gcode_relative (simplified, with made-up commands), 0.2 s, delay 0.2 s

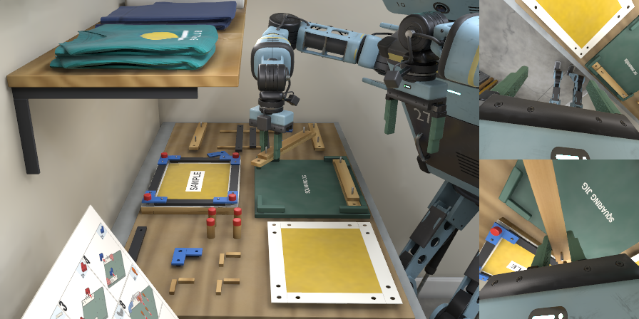R 470 -251 103, 0 1 -100, -46 89 0, 29. L 396 174 276, 0 0 -100, 0 -100 0, 110. Base. Camera 1154 919 655, -41 -82 -39, -89 45 -1

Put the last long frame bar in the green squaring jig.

T1 G91 G1 X21.8 Y37.3 Z-6.6 A-0.2 B-0.4 C13.2 S0.3
